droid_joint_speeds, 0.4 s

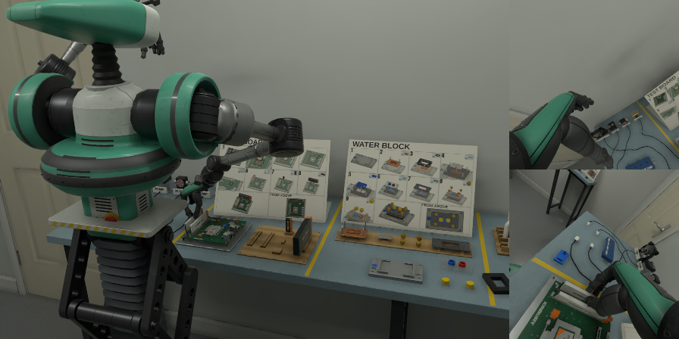R joints 67 32 -102 93 89 -32 -31, 382 25 71, -1 3 -100, 9 100 3, 2, tips 15 36 125, 24 52 126, 6 54 125, -10 43 56, -22 42 51. L joints 101 37 -54 84 66 -105 36, 531 199 601, 0 0 -100, -100 0 0, 96, tips 15 12 123, 21 -106 124, 4 -106 125, -13 -107 122, -28 -104 102. Torso joints 404. Base. Camera -898 -684 735, 88 33 -33, 33 -94 -5

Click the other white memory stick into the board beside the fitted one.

[0.02, 0.00, 0.00, 0.03, -0.02, -0.01, 0.05, 0.93, -0.008, -0.043, 0.013, 0.005, 0.033, 0.011, 0.002, 0.020, 0.008, 0.000, 0.000, 0.000, 0.000, 0.000, 0.000, 0.00, 0.00, 0.00, 0.01, 0.00, 0.00, 0.00, 0.00, 0.000, 0.000, 0.000, 0.000, 0.000, 0.000, 0.000, 0.000, 0.000, 0.000, 0.000, 0.000, 0.000, 0.000, 0.000, 0.000, 0.000, 0.000, 0.000]
